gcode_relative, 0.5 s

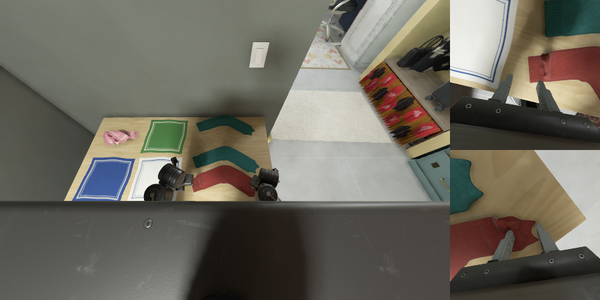R 303 -177 800, 0 0 -100, -55 -84 0, 47. L 319 197 875, 14 1 -99, 7 -100 0, 50. Base. Head 0 62. Camera 114 0 1612, 47 0 -88, 0 -100 0

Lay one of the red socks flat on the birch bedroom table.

T1 G91 G1 X-0.2 Y-0.2 Z-6.8
